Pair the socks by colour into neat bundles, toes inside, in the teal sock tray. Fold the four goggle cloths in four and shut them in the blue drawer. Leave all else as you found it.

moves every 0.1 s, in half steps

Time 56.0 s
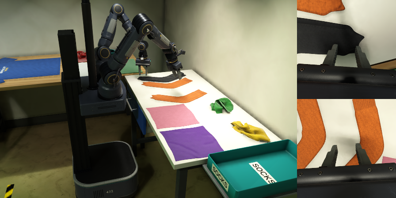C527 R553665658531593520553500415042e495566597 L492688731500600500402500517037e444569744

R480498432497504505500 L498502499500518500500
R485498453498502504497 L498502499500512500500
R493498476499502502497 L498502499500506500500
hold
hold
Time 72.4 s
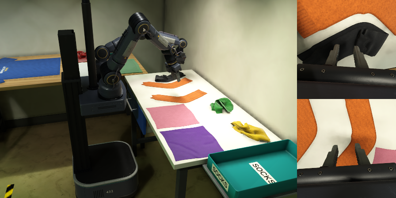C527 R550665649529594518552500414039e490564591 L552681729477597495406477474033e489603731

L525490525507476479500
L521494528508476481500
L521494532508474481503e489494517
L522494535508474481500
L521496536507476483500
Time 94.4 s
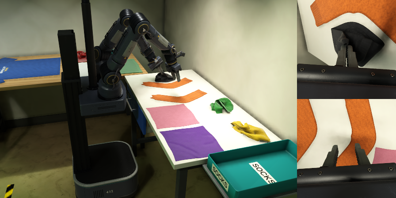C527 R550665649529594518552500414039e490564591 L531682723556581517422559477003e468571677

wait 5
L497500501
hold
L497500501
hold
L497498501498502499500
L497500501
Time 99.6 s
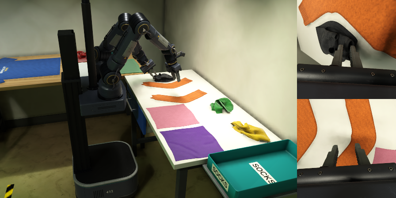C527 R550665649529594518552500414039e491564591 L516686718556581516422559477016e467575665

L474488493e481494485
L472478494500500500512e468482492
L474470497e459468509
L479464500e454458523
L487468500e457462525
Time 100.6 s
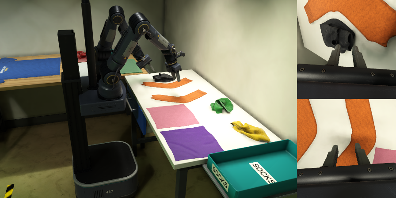C527 R551665649529594518552500414039e491564591 L509676716556581516422558477028e453565668

hold
hold
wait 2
R497494501 L500496500
R497482501e503486499 L500484500e502484501
R497466501e503468499 L497466501e503468499
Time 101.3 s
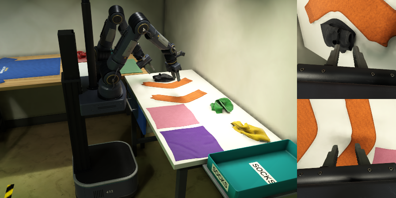C527 R550663649529594518552500414039e490563591 L510675716556581516422558477031e452564668

R498454499e501458498 L497454501e495454504
R498448499e496458498 L497448501e485446515
R499448502e498458499 L498450499e488450509
R497458501e502462501 L498458499e500460500
R498462499e504462502 L500460500e504462497
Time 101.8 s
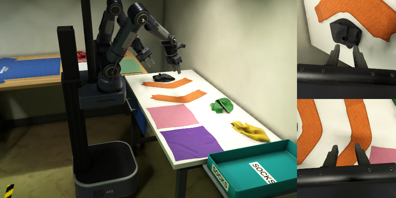C527 R550650649529594518552500414039e490551590 L510662716556581516422558477031e450550670

R497464501e504462502 L497464501e507466495
R497472501e509464505 L497472501e520476484
R497488501 Le518490487
hold
hold
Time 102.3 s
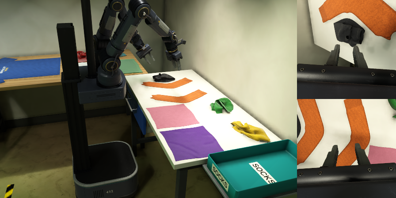C527 R550646649529594518552500414039e491545591 L510657716556581516422558478031e453545668

hold
hold
B500499500
B503492500
B507480500
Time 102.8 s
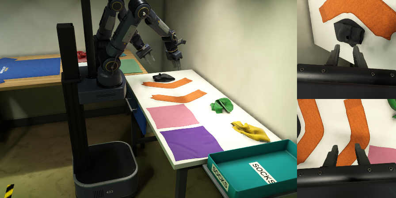C527 R551645648529594518552500414039e492545590 L510657716556581516422559477031e454545667

B512467500
B516456500
B518448500
R499498497 B519445500
B519446500
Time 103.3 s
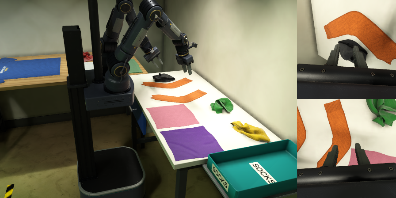C527 R565645629529594518552500414039e507545569 L524657697556581516422558477031e469545646

B517449500
B515457500
B511467499
B507480499
hold
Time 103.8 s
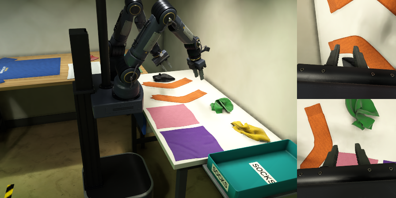C527 R580645608529594518552501414039e519545551 L539657676556581516422558478031e482545628

hold
hold
hold
hold
hold
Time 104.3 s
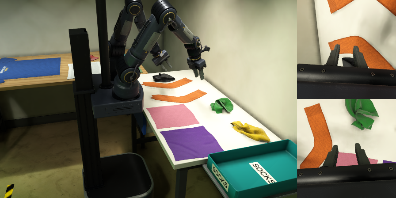C527 R579645609529594518552501414039e519545550 L539657676556581516422558478031e482545628

hold
R497498519 L493500505499496502500
R497500539501498498500 L486500508497490505500
R496502562502496496500 L479500514496486507500
R497504578502496496500 L474502518495482509503
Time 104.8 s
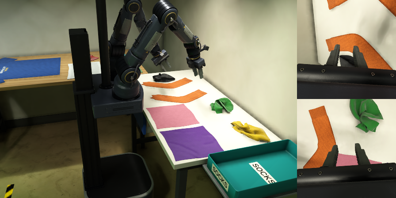C527 R579645614530594519552501415039e522545555 L537657677553583518422556473031e480543632

R497506585502496496500 L471506521494478511500
R497510585503496495500 L472508519493478512500
R496512582503496495500 L472508519493480512500
R495514584503496495500 L472508519493480510500
R495516584503496495500 L472512519493480510500
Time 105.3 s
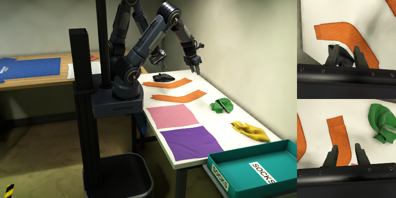C527 R579648638533592522556500417039e527550572 L530659683540589522424546455034e475537652

R497518578502496496500 L473514517493480510500
R496520580504496497500 L473514517493478510503
R497522578505496496503 L473516517493480510500
R497524578503496495500 L473518517493480510500
R497526578502496496500 L473520517491478509505
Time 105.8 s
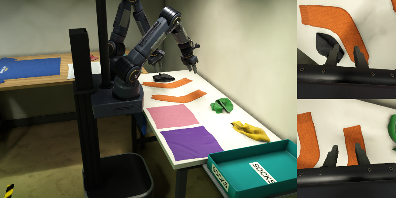C527 R578655662535590525559500419039e530557590 L522664688526594522432534435034e475537667

R495528577504496497500e512542557 L474522515491480509500
R495530577505494496500e509544555 L474522515491480509500
R496530575503496495500e503546558 L474522515491480509500
R496532575503496495500 L473524517491478509500
R497532573505496496500 L473524517491480509500
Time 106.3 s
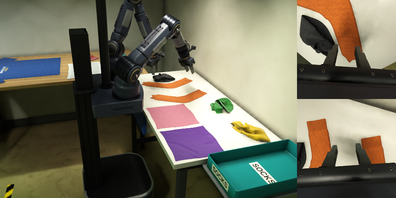C527 R577664684537588529562500422042e531569606 L515670693515597517444522420039e479540677

R497534573504496497500 L474526515491480509503
R496536575504496497500 L474526515491480509500
R495536572503496495500 L474528515489480508500
R495538568503496495500 L475532516490480506500
R496544566504496497500 L476536514490480506500
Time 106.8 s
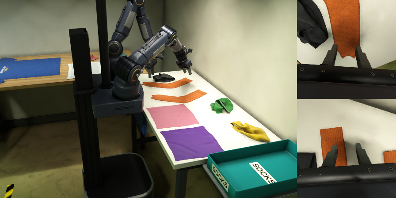C527 R577675705539587532565499424042e529587621 L508678698505599509460510409042e483545688

R497550564504496497500 L477540513488480505500
R496548557505496496500 L477542513489482503500
R496542546504496497500 L481536510492484502500
R496530532 L486526504493488501500
R499514515 L495512502
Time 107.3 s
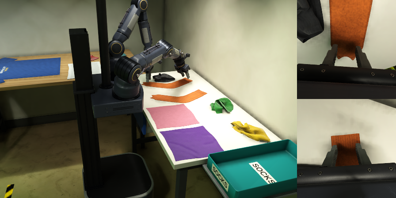C527 R576687719539585535567500426042e525609631 L503689702501600500474500403042e487553699

L496502500
hold
R500496496501500498500
hold
hold
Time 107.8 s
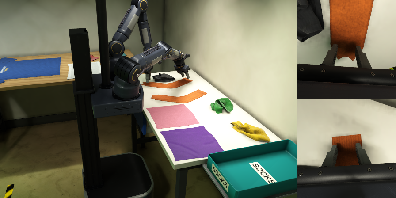C527 R576688720539585536567500426042e524610631 L503689702501600500475500403042e487554700

hold
hold
R497498496 L500498496
R498498495
hold
L499498497
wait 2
R497502496 L499502497
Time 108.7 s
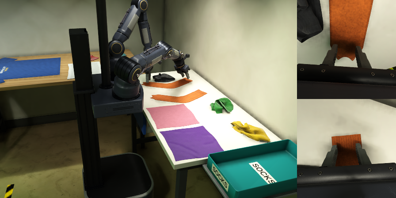C527 R576688720539585536567500426042e525610631 L503689702501600500475500403042e487554700

R497506496 L499506497
R497512496 L498512499
R499514497 L498516499
R499516497 L499518497
R498514499 L499516497
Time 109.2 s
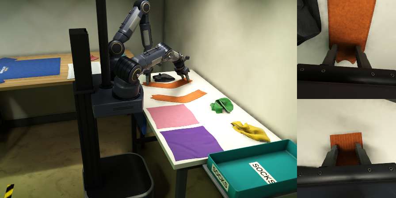C527 R576692720539585535567500426042e524612631 L503694702501600500475500403042e491557700

R496512498 L499512497
R499508497 L498508499
hold
hold
L499504497499500502500
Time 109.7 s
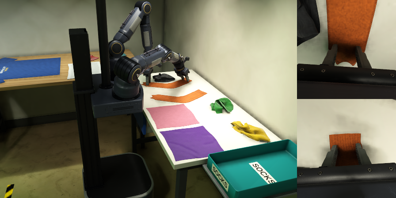C527 R576694720539585536567500426042e524615632 L503695702501600500475500403042e493558701

hold
hold
R497502496500500500490 L498502499500500500490
R497502496500500500490 L498502499500500500490
R497502496500500500490 L498504499500500500490
L499502497500500500494
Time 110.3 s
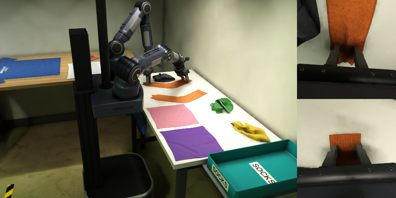C527 R576694720540584536567500426042e524614632 L503695702500600500475500403032e493558701

hold
R496502498499500502496
hold
hold
R497502496500498500490 L496504498500500500490
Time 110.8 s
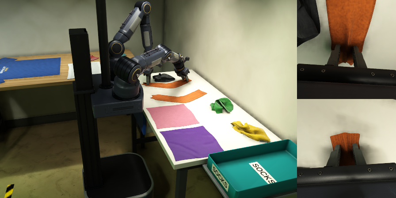C527 R576694720539585536567500426028e524615632 L503695702500600500475500403028e493558701

R497502496500498500490 L496504498500500500490
R497502496500500500495 L496502498502500501495
hold
hold
R497502496500500500493 L499504497500500500493
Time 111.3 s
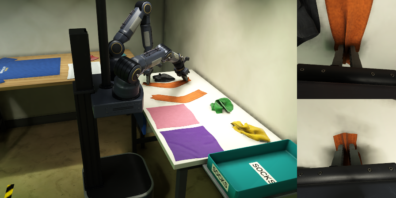C527 R576694720539585536567500426013e524614632 L503695702500600500475500403014e493558700

R497502496500500500493 L499504497500500500493
hold
hold
hold
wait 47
R498488495 L497490496
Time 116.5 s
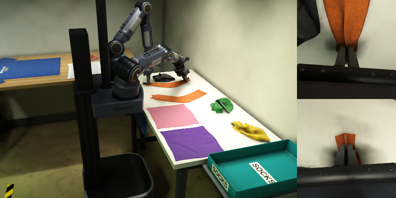C527 R576693720539585536567500426005e524614632 L503695702500600500475500403005e493558700

R498472492 L499474493
R500452487 L500454487500500500495
R502442480 L502442480
R506438472 L505440473
R508438464 L507440465
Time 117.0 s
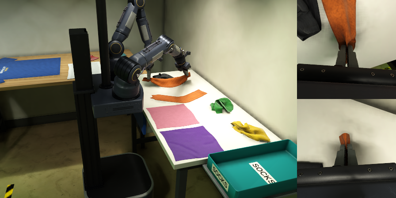C527 R577680715539585536567500426005e527600628 L504681697500600500475500403004e482548696

R511438454 L512440452
R515440442e524432452 L516442441
R519450431 L518450433
R519460426 L521460427
R521476423 L521478423
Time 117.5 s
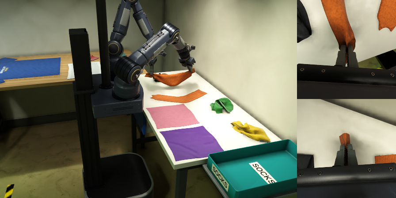C527 R582666698539584536568500426005e532580614 L509668680500600501475501403004e472540686

R523490419 L521492418
R522498417 L522498417
R522498417 L522498417
R522498417 L522498417
R522498417 L522498417
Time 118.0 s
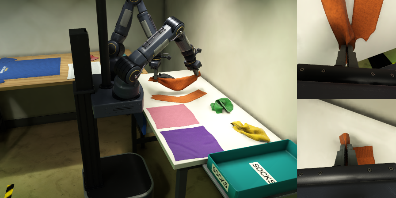C527 R589666675539585536568500426005e536570600 L516667657500600501475501403004e480540674

R523500415 L522498417
R521500418 L521500420
R516500436 L517502434
R513502450 L512504449
R510506460 L509506459
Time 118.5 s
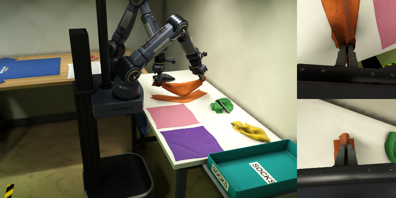C527 R594667657539585536567500426005e539565587 L521668639500600500475500403004e487542662

R510508460 L510508460
R509512459e515506472 L510512460
R508516464e515508476 L508516464
R505522473 L505522473
R502526488 L502526488
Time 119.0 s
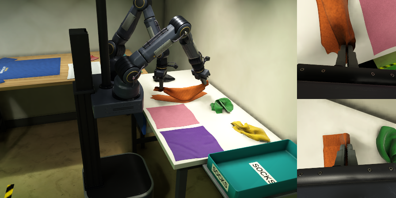C527 R597671648539585536567500426005e541566581 L524672630500600501475500403004e493545654

R496528507 L499528506
R491526520 L493526521
R490524527 L489524528
R489526528 L489526528
R490526527 L491526525
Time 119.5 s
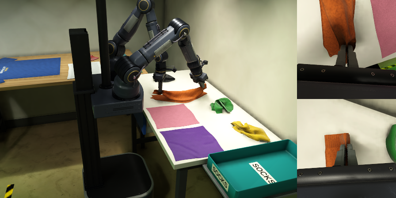C527 R595679654539585536567500426005e541570590 L522681636500600500475500403004e498549653

R492526523 L489528524
R490528522 L490530522
R491530520 L493530521
R493530521 L493530521
R492528519 L491528520
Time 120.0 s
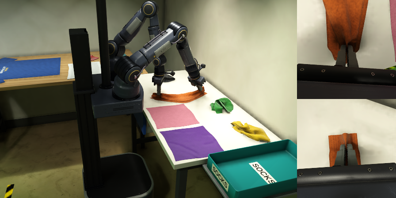C527 R593688660539585536567500426005e540576600 L521689642500600500475500403004e504554653

R494522515 L494524515
R494516511 L495518509
R495508504 L497508505
hold
hold
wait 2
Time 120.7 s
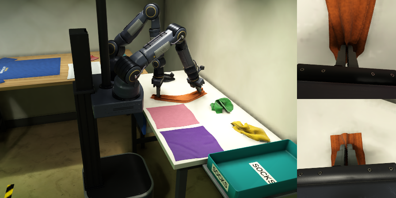C527 R593691662539585536567500426005e539579604 L520692644500600500475500403004e507557652

hold
R499500502
hold
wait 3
R498506499 L498506499
R498514499 L498514499
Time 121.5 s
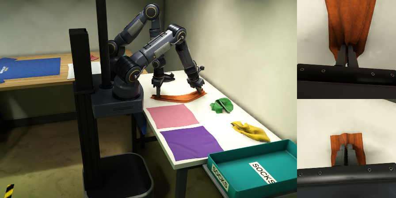C527 R593692662539585536567500426005e540580604 L520693644500600500475500403004e508557652

L498512499
hold
hold
R498502499
R498502499500500500511 L498500499500500500512
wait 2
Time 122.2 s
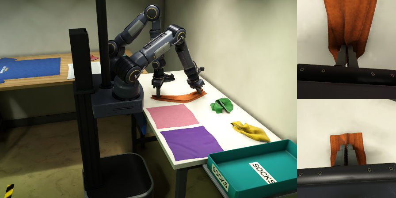C527 R593693662539585536567500426005e539580605 L520694644500600500475500403004e509558651

hold
hold
hold
R498500499500500500516 L498500499500500500516
hold
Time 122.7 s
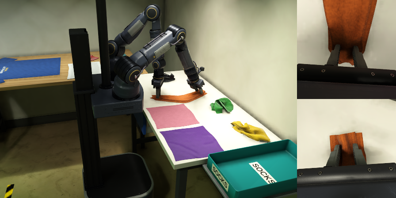C527 R593693662539585536567500426031e539581605 L520694644500600500475500403031e509558651

hold
hold
R498500499500500500516 L498500499500500500516
hold
hold
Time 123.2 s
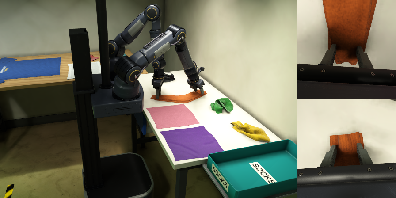C527 R593693662539585536567500426047e539581605 L520694644500600500475500403047e509558651

hold
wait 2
R493482496 L498484499
R489462492500500500504 L498470499500502500497
R487444482499502502500 L497468501500510500500
R488444468496504503505 L497476501500520500500
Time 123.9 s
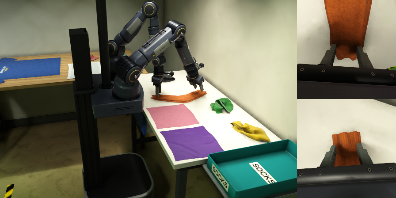C527 R591686660539585535567500426047e538574601 L520689644500600500472500404047e505554654

R493456462496504503500 L496486498500526500500
R495470463497504505507 L496492500500532500500
R500478462495506504500 L495494502500534500500
R501482464495506504500 L496496500500532500500
R498484465497506505500 L496496500500534500500
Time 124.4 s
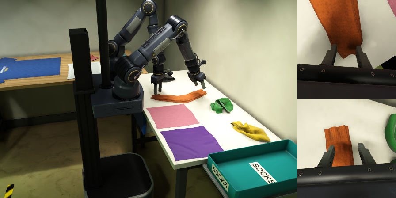C527 R591678650538588530563500423055e538567591 L519687644500600500445500416044e504553658

R498486465497506505503 L497496501500534500500
R501488464495506504500 L496498500500534500497
R499486463495506504500 L496498500500532500500
R500486459495506504500 L496498500500532500500
R499484456497506505505e507492458 L496498500501534498496
